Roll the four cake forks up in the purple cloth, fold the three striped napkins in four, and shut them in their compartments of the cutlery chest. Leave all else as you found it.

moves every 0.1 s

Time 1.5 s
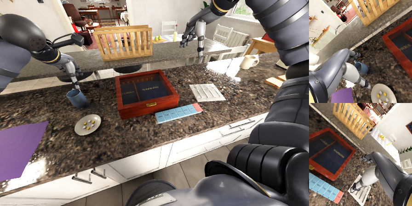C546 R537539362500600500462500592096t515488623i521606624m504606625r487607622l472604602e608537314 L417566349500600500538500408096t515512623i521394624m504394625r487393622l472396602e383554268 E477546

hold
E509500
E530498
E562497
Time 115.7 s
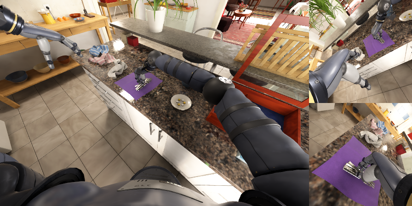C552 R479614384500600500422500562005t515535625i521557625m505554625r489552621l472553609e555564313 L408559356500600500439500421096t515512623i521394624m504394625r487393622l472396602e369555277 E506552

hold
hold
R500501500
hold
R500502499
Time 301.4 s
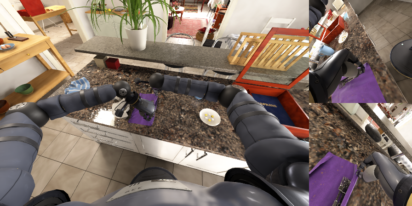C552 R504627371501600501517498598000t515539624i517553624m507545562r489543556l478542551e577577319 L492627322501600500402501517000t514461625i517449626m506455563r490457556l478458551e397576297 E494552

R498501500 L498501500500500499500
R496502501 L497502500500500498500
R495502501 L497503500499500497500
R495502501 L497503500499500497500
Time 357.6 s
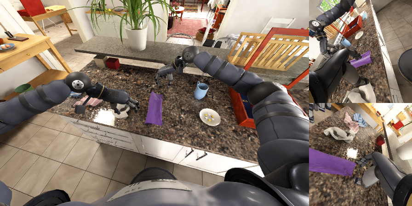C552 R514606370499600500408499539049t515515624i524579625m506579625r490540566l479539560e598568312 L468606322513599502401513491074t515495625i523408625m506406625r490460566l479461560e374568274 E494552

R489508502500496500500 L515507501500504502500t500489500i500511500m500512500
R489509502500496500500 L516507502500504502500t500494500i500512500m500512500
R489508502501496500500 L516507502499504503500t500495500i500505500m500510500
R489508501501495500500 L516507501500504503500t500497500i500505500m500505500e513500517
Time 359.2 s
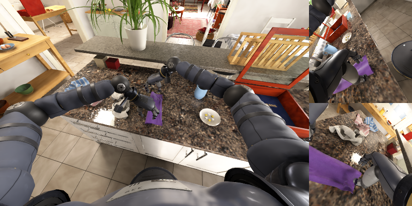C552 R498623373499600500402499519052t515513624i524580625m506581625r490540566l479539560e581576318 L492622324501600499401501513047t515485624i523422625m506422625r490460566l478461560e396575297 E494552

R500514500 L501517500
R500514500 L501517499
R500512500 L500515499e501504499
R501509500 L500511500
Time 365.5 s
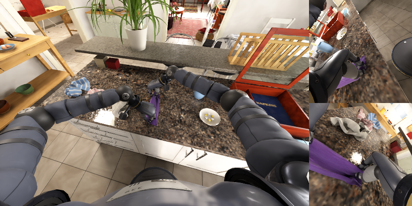C551 R498634373499600501402498519000t515533625i524549625m506548626r490540564l479539557e580582317 L493634325500600501401500514001t514467626i524452625m507451626r490460563l479461557e398581296 E494552

R500506500i498495498r500500497l501500498 L500505500
R501506500t501515496r500500497l500500498 Lr500500497
Rr500500497l500500498 L501505500r500500497l500500498
Rr500500497l500500498 Ll500500498
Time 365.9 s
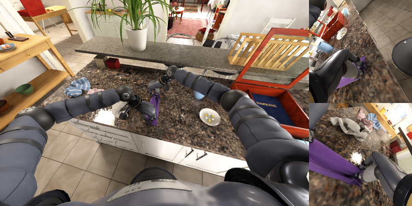C551 R498634373498600501402498519000t515533625i523548625m506548626r490540561l479540555e580582317 L493634325500600501401500514001t514467626i524452625m507451626r490460560l479461554e399581297 E494552

R502506500l500501498 Lr500499497l500500498
Rr500501497l500501498 L501505500l500499498
R503507500l500501498
L501505499r499499499
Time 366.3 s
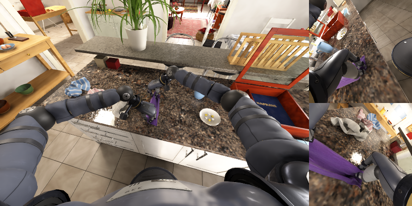C551 R499634373498600501402498519000t515534625i523548625m507548626r491541557l479541552e581582317 L493634325500600501401500514000t514467626i524452625m507451626r491459557l479460552e399581297 E494552

Rr499501499l500501499 L501505499l500499499
R503507500l500501499 Lr499498499
R504507500r499501499 L502505499
Rr500502499 Ll500499500
L502505499
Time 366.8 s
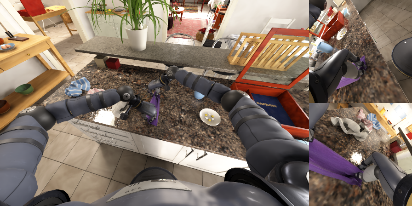C551 R499634373498600501402498519000t515534625i523548625m507548626r490542556l478542551e581582316 L494634325500600501401500514001t514467626i524452625m507451626r490457556l478458551e399581297 E494552

R504507500
L502505499
R504507500
L502505499
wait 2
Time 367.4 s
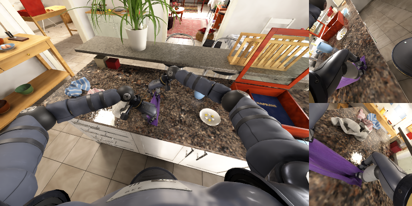C551 R499634373498600501402498519000t515534625i523548625m507549626r490543556l478542551e582582316 L494634325500600501401500514001t514467626i524452625m507451626r490457556l478458551e399581297 E494552

hold
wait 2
Rt502521493i498492497m498490495r500500501l500500501 Lt503476492i497509497m498511495r500500501
Rt503530487i496487494m498486491 Lt504467486i495513494m497515491l501501501
Rt504532486m499485491 Lt505465485i495514494m498516491
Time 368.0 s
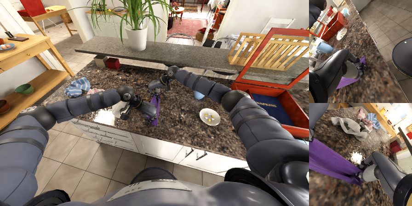C551 R500634373498600501402498519000t515536625i525549625m504547625r490543557l478542552e582582316 L494634325500600501401500514000t514467626i524455624m506452626r490458557l478458552e399581297 E494552

Rr500500499 L501505500r500499499l501500500
R501506500l500500499 Ll500500499
R501505500 L500503500
R501503500 L500502500
R501502500 L500500500
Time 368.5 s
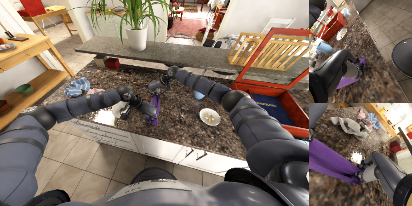C552 R500634373498600501402498519000t516536625i525549625m506547626r490543556l478542551e582582316 L494634324500600501401500514000t513467626i523455624m506452626r490457556l478459551e399581297 E494552

R501499500 L500498500
R501497500 L500496500
R501494500 L500493499
R500492500 L500492499
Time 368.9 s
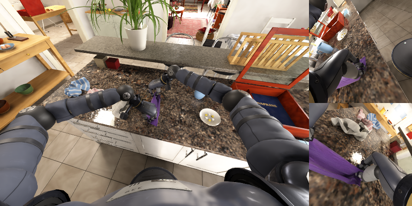C552 R500633372498600501402498519000t516536625i525549625m506547626r490543556l478542551e582581316 L494632324500600500401500514000t513467626i523455624m506452626r490457556l478459551e399580296 E494552

R500491500 L500491500
R500491500 L500490500
R500490500 L500490499
R500490500 L500491499
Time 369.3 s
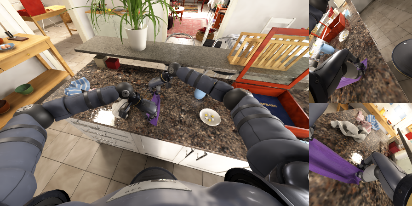C552 R500629372498600501402498519000t516536625i525549625m506547626r490543556l478542551e583580316 L494628324501600501401500514000t513467626i523455624m506452626r490457556l478459551e399578297 E494552

hold
R500498500 L500498500
hold
hold
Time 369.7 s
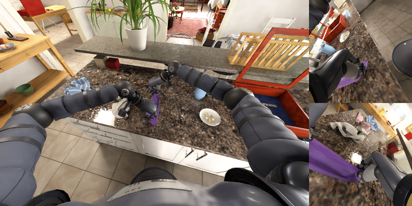C552 R500627372498600501402498519000t516536625i525549625m506547626r490543556l478542551e583579316 L494627324501600501401500514000t513467626i523455624m506452626r490457556l478459551e399578297 E494552

hold
hold
R501499500500500502500 L500499499500500502500
R501498500501500504500 L501498499500500504500
R502496500501500506500 L502496499501500507500
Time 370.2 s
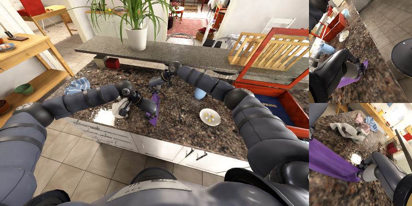C552 R500627372496600501402495519000t516536625i525549625m506547626r490543556l478542551e584580316 L494627324498600501401498514000t513467626i523455624m506452626r490457556l478459551e400577298 E494552

R503495500502500508500 L502495499502500509500
R504495499502500510500 L501495499502500510500
R503495499502500510500 L501495499501500510500
R503494500502500510500 L501495500501500510500
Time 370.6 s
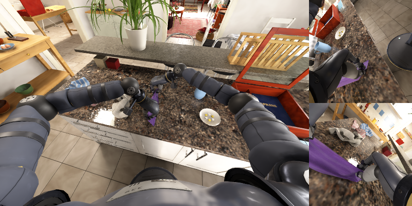C552 R501625372482598504403482519000t516536625i525549625m506547626r490543556l478542551e588583312 L494625324484599503402483514000t513467626i523455624m506452626r490457556l478459551e404572302 E494552

R502495500502500509500 L501495499501500510500
R502496499501500509500 L501495499501500510500
R503495499501500510500 L501495499502500510500
R503495500502500510500 L501495499502500510500
